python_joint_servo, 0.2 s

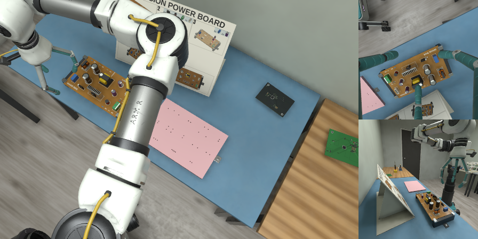R joints 101 53 -101 94 -87 85 -110, 548 -245 196, 3 -1 -100, 87 -49 3, 89, tips 0 -51 200, 44 26 200, -44 25 200. Torso joints 351. Base. Camera -9 -338 983, 28 -20 -94, -52 -86 3
arm.servo_j([1.766, 0.926, -1.760, 1.636, -1.517, 1.487, -1.923])
arm.gripper.move(0.089)
arm.move_thumb(0.000, -0.051, 0.200)
arm.move_index(0.044, 0.026, 0.200)
arm.move_middle(-0.044, 0.025, 0.200)
torso.move(0.351)
base.move(0.000, 0.000, 0.000)

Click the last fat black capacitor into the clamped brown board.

finish()
